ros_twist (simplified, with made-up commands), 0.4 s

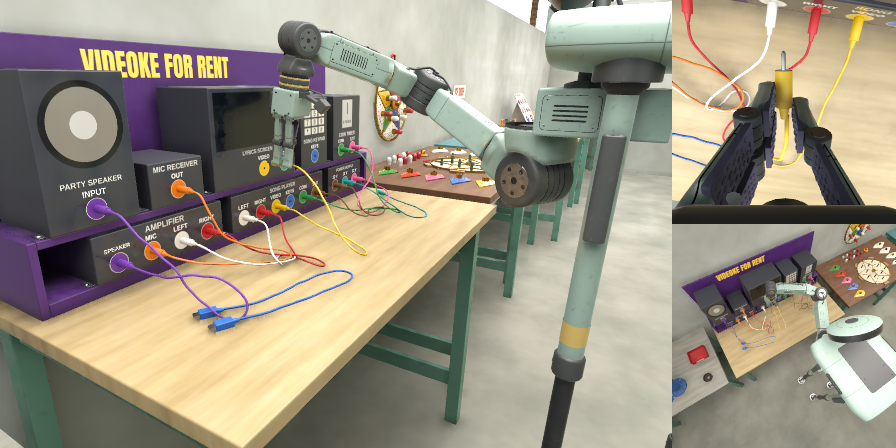R 714 176 202, 16 3 -99, 14 -99 -1, 13. Base. Camera 102 976 369, 49 -82 -31, -86 -52 1

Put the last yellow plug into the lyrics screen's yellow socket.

twist: {linear: {x: 0.081, y: -0.106, z: -0.059}, angular: {x: 0.01, y: 0.00, z: -0.30}}
gripper: {position: 0.000}
cmd_vel: {linear: {x: 0.000, y: 0.000}, angular: {z: 0.000}}
